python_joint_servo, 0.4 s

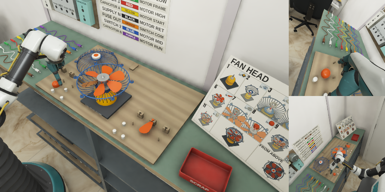R joints 16 3 106 35 -102 -50, 452 -148 81, -2 0 -100, 45 89 -1, 70, tips 15 -11 123, 16 103 125, 6 44 78, -9 40 66, -21 39 60. Torso joints 450. Base. Camera 18 -861 731, 60 35 -72, 52 -85 1
arm.servo_j([0.280, 0.044, 1.844, 0.618, -1.772, -0.865])
arm.gripper.move(0.070)
arm.move_thumb(0.015, -0.011, 0.123)
arm.move_index(0.016, 0.103, 0.125)
arm.move_middle(0.006, 0.044, 0.078)
arm.move_ring(-0.009, 0.040, 0.066)
arm.move_little(-0.021, 0.039, 0.060)
torso.move(0.450)
base.move(0.000, 0.000, 0.000)

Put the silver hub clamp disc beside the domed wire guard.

arm.servo_j([0.292, 0.072, 1.862, 0.635, -1.784, -0.813])
arm.gripper.move(0.057)
arm.move_thumb(0.015, 0.000, 0.125)
arm.move_index(0.014, 0.091, 0.126)
arm.move_middle(0.006, 0.044, 0.074)
arm.move_ring(-0.010, 0.041, 0.065)
arm.move_little(-0.021, 0.039, 0.059)
